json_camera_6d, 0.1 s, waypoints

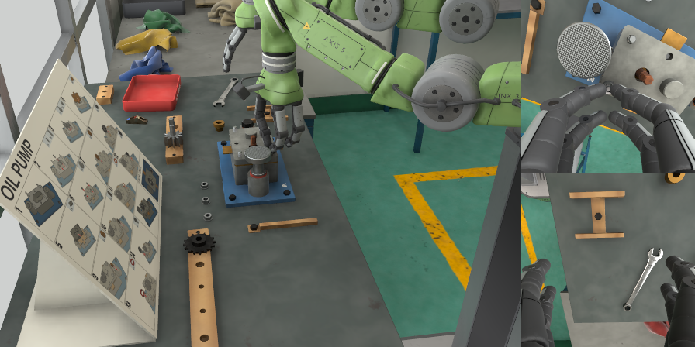R -11 -273 1339, 2 84 54, -99 9 -10, 126, tips 18 -74 147, 18 74 146, -18 74 147, -18 -75 147. L 35 -63 1046, 2 84 54, -50 -46 73, 4, tips 18 10 147, 18 -10 147, -18 -8 147, -18 9 147. Base. Camera 606, -2 -84 -54
{"right": {"position": [-0.011, -0.273, 1.339], "rotation": [0.133, 0.535, -0.835, -0.991, 0.088, -0.102], "gripper": 0.126, "thumb": [0.018, -0.074, 0.147], "index": [0.018, 0.074, 0.146], "middle": [-0.018, 0.074, 0.147], "ring": [-0.018, -0.075, 0.147]}, "left": {"position": [0.035, -0.063, 1.046], "rotation": [-0.865, 0.283, -0.414, -0.501, -0.463, 0.731], "gripper": 0.004, "thumb": [0.018, 0.010, 0.147], "index": [0.018, -0.010, 0.147], "middle": [-0.018, -0.008, 0.147], "ring": [-0.018, 0.009, 0.147]}, "base": [0.000, 0.000, 0.000]}

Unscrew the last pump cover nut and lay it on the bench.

{"right": {"position": [-0.011, -0.273, 1.339], "rotation": [0.133, 0.534, -0.835, -0.991, 0.087, -0.102], "gripper": 0.126, "thumb": [0.018, -0.074, 0.146], "index": [0.018, 0.074, 0.147], "middle": [-0.018, 0.074, 0.147], "ring": [-0.018, -0.074, 0.147]}, "left": {"position": [0.037, -0.061, 1.042], "rotation": [-0.965, 0.155, -0.210, -0.260, -0.520, 0.814], "gripper": 0.000, "thumb": [0.018, -0.001, 0.143], "index": [0.018, 0.005, 0.142], "middle": [-0.018, 0.006, 0.141], "ring": [-0.018, -0.006, 0.141]}, "base": [0.000, 0.000, 0.000]}
